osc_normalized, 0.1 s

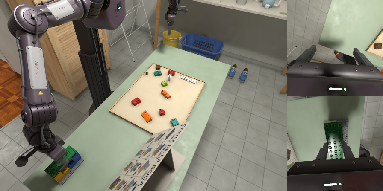R 92 -756 95, 0 0 -100, -94 33 0, 41. L 403 280 178, 0 0 -100, 0 -100 0, 110. Base. Camera 478 -962 795, -14 66 -74, 97 22 1

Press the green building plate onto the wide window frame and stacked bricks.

[0.001, 0.000, -0.011, 0.000, 0.000, 0.000, 0.44, 0.000, 0.000, 0.000, 0.000, 0.000, 0.000, -1.00, 0.000, 0.000, 0.000]
